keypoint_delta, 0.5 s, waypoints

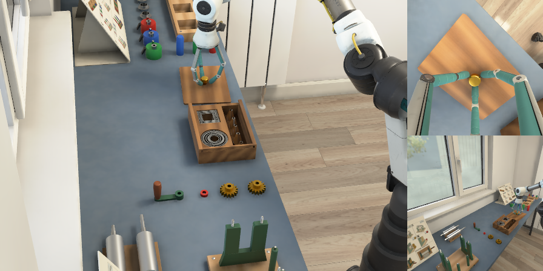R 44 1264 1790, 0 100 0, 35 0 -94, 28, tips 0 -20 199, 17 10 199, -18 10 199. Base. Camera 1287, 2 64 76, 100 -3 0

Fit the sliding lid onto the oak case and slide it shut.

R500493499507499481492500523t500518494i478487492m521488492 B500500500
